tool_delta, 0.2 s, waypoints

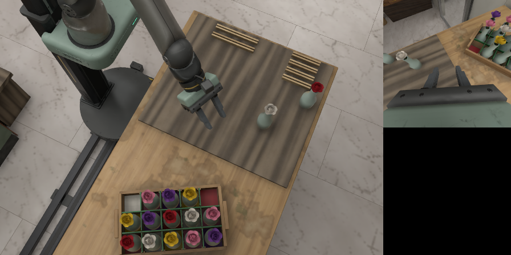R 63 920 351, 44 74 -50, -75 0 -67, 42. Base. Camera 1946, 0 94 33, 100 0 0

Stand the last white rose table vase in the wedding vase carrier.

R503447503508500491500 B500500500
